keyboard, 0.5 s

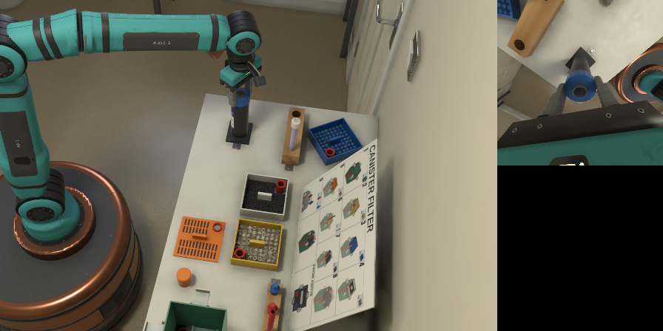R 10 1128 1016, 0 100 0, -68 0 -73, 53. Camera 1294, 2 82 57, 100 -3 0

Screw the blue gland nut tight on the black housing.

> d1 s1 e58 x11
